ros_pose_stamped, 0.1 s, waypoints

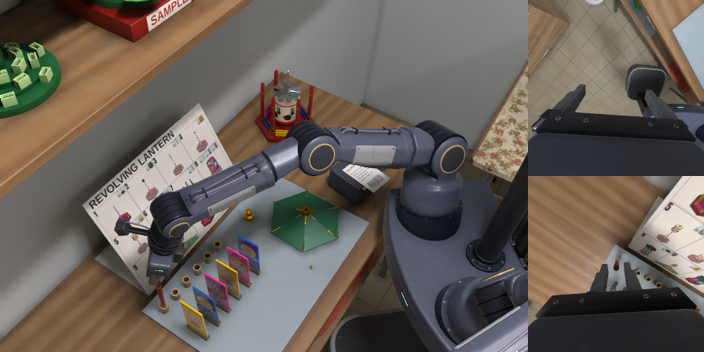R 733 -51 184, 28 -3 -96, -13 -99 0, 28. L 373 429 374, 0 0 -100, 0 -100 0, 110. Base. Camera 603 616 1257, -11 -64 -76, -99 15 1
right_pose: {position: {x: 0.7325, y: -0.0511, z: 0.1844}, orientation: {x: 0.988, y: -0.063, z: 0.140, w: 0.009}}
right_gripper: {position: 0.0284}
left_pose: {position: {x: 0.3727, y: 0.4285, z: 0.3736}, orientation: {x: 1.000, y: 0.000, z: -0.001, w: 0.001}}
left_gripper: {position: 0.1100}
base: {forward: 0.0000, left: 0.0000, turn_left: 0.000}

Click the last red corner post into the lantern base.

right_pose: {position: {x: 0.7325, y: -0.0511, z: 0.1644}, orientation: {x: 0.988, y: -0.064, z: 0.141, w: 0.008}}
left_pose: {position: {x: 0.3729, y: 0.4284, z: 0.3737}, orientation: {x: 1.000, y: 0.000, z: -0.001, w: 0.000}}
base: {forward: 0.0000, left: -0.0001, turn_left: 0.000}
